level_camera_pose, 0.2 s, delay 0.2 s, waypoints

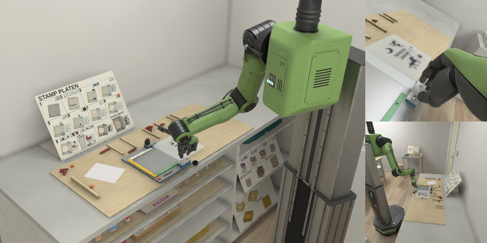R 22 988 1489, -12 98 15, 57 -5 82, 19, tips 15 31 124, 25 64 126, 6 65 125, -10 41 63. Base. Camera 1067, 1 49 87, 100 -2 0
R505747622488598515557495582019t500500500i500500500m500500500r500500500 B500500500

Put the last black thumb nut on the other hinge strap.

R514749621496600504532498595033t500492500i500505500m500505500r500500502
